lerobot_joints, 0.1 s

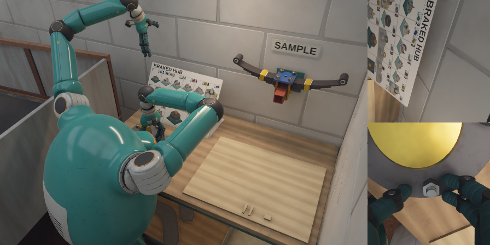R joints 104 16 -77 103 -86 85 -61, 284 113 117, 1 -1 -100, 98 -19 1, 36, tips 0 -29 146, 12 24 147, -12 24 147. L joints 149 80 -118 88 -72 80 57, 517 356 439, 48 10 -87, 76 44 47, 126, tips 0 86 138, 12 -85 140, -12 -86 139. Torso joints 485. Base. Camera -316 -777 1010, 53 60 -61, 73 -68 -4
{"right_j1.pos": 103.6, "right_j2.pos": 16.0, "right_j3.pos": -77.4, "right_j4.pos": 103.0, "right_j5.pos": -86.4, "right_j6.pos": 84.8, "right_j7.pos": -61.2, "right_grip.pos": 29, "right_thumb_x.pos": 0.0, "right_thumb_y.pos": -29.3, "right_thumb_z.pos": 145.6, "right_index_x.pos": 11.5, "right_index_y.pos": 23.9, "right_index_z.pos": 146.9, "right_middle_x.pos": -11.5, "right_middle_y.pos": 23.6, "right_middle_z.pos": 146.8, "left_j1.pos": 149.1, "left_j2.pos": 80.5, "left_j3.pos": -118.1, "left_j4.pos": 88.4, "left_j5.pos": -72.1, "left_j6.pos": 79.6, "left_j7.pos": 57.2, "left_grip.pos": 100, "left_thumb_x.pos": 0.0, "left_thumb_y.pos": 86.4, "left_thumb_z.pos": 138.4, "left_index_x.pos": 11.5, "left_index_y.pos": -85.0, "left_index_z.pos": 139.7, "left_middle_x.pos": -11.5, "left_middle_y.pos": -85.7, "left_middle_z.pos": 139.5, "t1.pos": 485.0, "forward.pos": 0.0, "left.pos": 0.0, "turn_left.pos": 0.0}

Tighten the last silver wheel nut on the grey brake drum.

{"right_j1.pos": 103.4, "right_j2.pos": 16.2, "right_j3.pos": -77.3, "right_j4.pos": 102.8, "right_j5.pos": -86.1, "right_j6.pos": 84.7, "right_j7.pos": -61.6, "right_grip.pos": 20, "right_thumb_x.pos": 0.0, "right_thumb_y.pos": -24.7, "right_thumb_z.pos": 144.6, "right_index_x.pos": 11.5, "right_index_y.pos": 19.7, "right_index_z.pos": 145.9, "right_middle_x.pos": -11.5, "right_middle_y.pos": 19.3, "right_middle_z.pos": 145.8, "left_j1.pos": 149.1, "left_j2.pos": 80.4, "left_j3.pos": -118.1, "left_j4.pos": 88.4, "left_j5.pos": -72.1, "left_j6.pos": 79.6, "left_j7.pos": 57.2, "left_grip.pos": 100, "left_thumb_x.pos": 0.0, "left_thumb_y.pos": 86.9, "left_thumb_z.pos": 138.7, "left_index_x.pos": 11.5, "left_index_y.pos": -84.4, "left_index_z.pos": 140.4, "left_middle_x.pos": -11.5, "left_middle_y.pos": -85.9, "left_middle_z.pos": 139.6, "t1.pos": 485.0, "forward.pos": 0.0, "left.pos": 0.0, "turn_left.pos": 0.0}
